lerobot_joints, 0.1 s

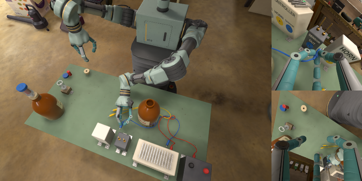R joints 131 55 -101 106 -111 134 93, 408 -309 310, 0 0 -100, 0 100 0, 66, tips 0 -41 147, 35 20 146, -35 21 147. L joints 100 -6 -125 90 72 -101 -49, 641 -32 97, 87 20 -44, 48 -36 80, 8, tips 0 12 145, 12 -5 145, -10 -5 146. Torso joints 247. Base. Camera 828 139 850, -47 -20 -86, -34 94 -3
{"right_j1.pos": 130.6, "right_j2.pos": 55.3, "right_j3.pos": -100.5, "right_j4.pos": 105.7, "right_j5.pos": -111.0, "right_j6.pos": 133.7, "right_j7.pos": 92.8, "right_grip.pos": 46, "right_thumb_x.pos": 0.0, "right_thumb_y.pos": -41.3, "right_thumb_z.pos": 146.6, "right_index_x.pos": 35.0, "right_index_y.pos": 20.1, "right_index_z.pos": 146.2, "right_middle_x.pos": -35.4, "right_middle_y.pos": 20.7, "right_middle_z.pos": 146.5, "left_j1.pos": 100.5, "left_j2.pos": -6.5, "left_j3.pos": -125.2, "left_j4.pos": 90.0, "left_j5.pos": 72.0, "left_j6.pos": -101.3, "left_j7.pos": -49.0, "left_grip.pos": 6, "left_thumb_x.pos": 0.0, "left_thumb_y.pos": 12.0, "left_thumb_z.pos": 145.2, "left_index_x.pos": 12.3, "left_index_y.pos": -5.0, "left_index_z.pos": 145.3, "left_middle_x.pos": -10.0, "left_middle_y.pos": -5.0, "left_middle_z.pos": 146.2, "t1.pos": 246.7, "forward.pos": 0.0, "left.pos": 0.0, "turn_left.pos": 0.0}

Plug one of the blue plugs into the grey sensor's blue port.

{"right_j1.pos": 130.6, "right_j2.pos": 55.3, "right_j3.pos": -100.5, "right_j4.pos": 105.7, "right_j5.pos": -111.0, "right_j6.pos": 133.7, "right_j7.pos": 92.8, "right_grip.pos": 46, "right_thumb_x.pos": 0.0, "right_thumb_y.pos": -41.3, "right_thumb_z.pos": 146.6, "right_index_x.pos": 34.7, "right_index_y.pos": 20.3, "right_index_z.pos": 146.1, "right_middle_x.pos": -35.6, "right_middle_y.pos": 20.7, "right_middle_z.pos": 146.8, "left_j1.pos": 97.0, "left_j2.pos": -8.2, "left_j3.pos": -125.2, "left_j4.pos": 86.3, "left_j5.pos": 74.0, "left_j6.pos": -108.1, "left_j7.pos": -55.6, "left_grip.pos": 0, "left_thumb_x.pos": 0.0, "left_thumb_y.pos": -1.9, "left_thumb_z.pos": 138.2, "left_index_x.pos": -6.4, "left_index_y.pos": 4.0, "left_index_z.pos": 134.2, "left_middle_x.pos": 10.5, "left_middle_y.pos": 5.9, "left_middle_z.pos": 132.8, "t1.pos": 247.0, "forward.pos": 0.2, "left.pos": 0.0, "turn_left.pos": 0.0}
